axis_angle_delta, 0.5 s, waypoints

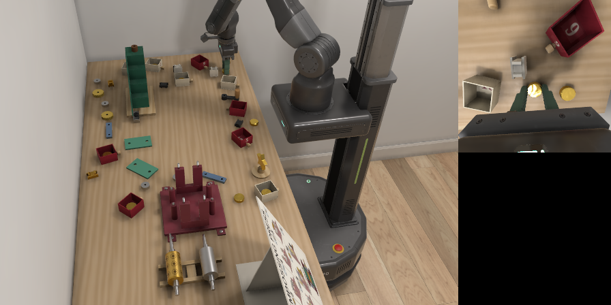R 295 -361 17, 0 0 -100, -1 -100 0, 30. Base. Camera 628 1318 1097, -15 -73 -67, -98 19 2

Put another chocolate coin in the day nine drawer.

position: 1.5 -2.8 3.5; rotation: 0.01 -0.02 -1.00 1.0; gripper: 2.8
base: 0.0 0.0 0.0
